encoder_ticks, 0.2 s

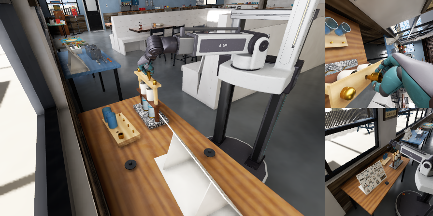R joints 29 94 55 -47 -88 40, 456 -384 328, -48 -11 -87, 19 -98 3, 23, tips 15 29 121, 23 66 122, 6 66 122, -8 29 64, -17 31 56. Torso joints 707. Base. Camera 1076 343 683, -59 -60 -53, -69 72 -4
2372,3122,55,1516,1048,2505,23,15,29,121,23,66,122,6,66,122,-8,29,64,-17,31,56,707,0,0,2048

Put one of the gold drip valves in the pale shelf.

2373,3116,54,1517,1052,2509,8,16,38,119,23,62,121,6,61,120,-9,29,63,-16,31,57,707,0,0,2048
